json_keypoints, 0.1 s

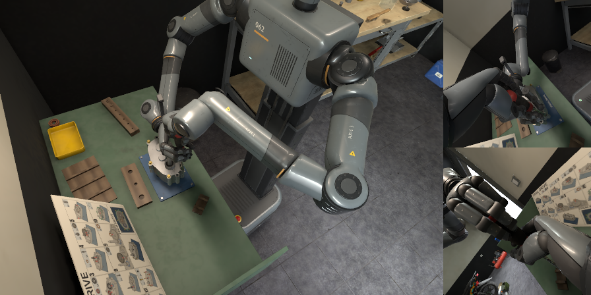R 419 -6 1089, -49 87 1, 87 49 -1, 4, tips 17 37 123, 24 57 124, 6 57 125, -14 57 121. L 433 -29 1139, 1 1 -100, 11 99 1, 23, tips 17 -27 123, 25 -66 124, 6 -66 124, -13 -41 59. Base. Camera 698 392 1807, -42 -39 -82, -77 63 10
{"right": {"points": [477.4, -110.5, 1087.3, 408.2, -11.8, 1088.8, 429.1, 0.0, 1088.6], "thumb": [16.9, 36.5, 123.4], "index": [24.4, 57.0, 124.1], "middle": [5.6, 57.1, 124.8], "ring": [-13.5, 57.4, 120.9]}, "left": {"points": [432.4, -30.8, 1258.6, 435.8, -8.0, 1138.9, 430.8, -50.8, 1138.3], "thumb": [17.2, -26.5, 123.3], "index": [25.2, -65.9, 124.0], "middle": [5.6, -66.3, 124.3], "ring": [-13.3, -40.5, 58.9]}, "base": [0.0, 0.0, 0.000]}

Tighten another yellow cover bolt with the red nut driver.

{"right": {"points": [477.5, -110.6, 1087.3, 408.5, -11.7, 1088.8, 429.0, -0.2, 1088.6], "thumb": [17.0, 36.6, 123.8], "index": [24.2, 56.4, 124.5], "middle": [5.6, 57.4, 124.7], "ring": [-13.9, 57.7, 120.9]}, "left": {"points": [433.6, -29.3, 1259.5, 437.7, -16.2, 1139.4, 428.9, -43.1, 1139.5], "thumb": [18.0, -37.3, 121.0], "index": [24.3, -60.0, 122.5], "middle": [5.6, -59.7, 122.3], "ring": [-13.2, -41.3, 57.3]}}
